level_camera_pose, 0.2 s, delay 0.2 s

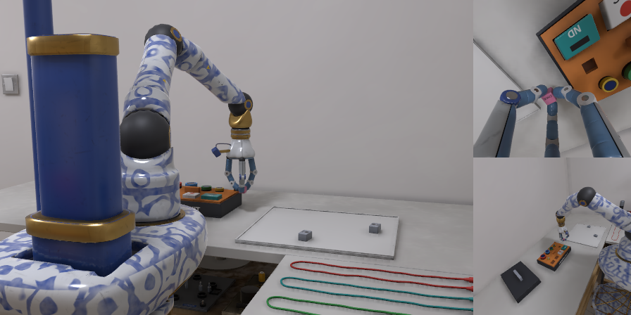R 11 320 1508, 0 100 0, -10 0 100, 15, tips 0 -18 146, 9 5 146, -17 10 146. Base. Camera 401, 0 15 99, 100 1 0
R503580627500600500490500600015t500500500i500500500m500500500 B500500500

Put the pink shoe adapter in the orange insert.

R485579634500600500485500599000t500505498i495497498m506495497
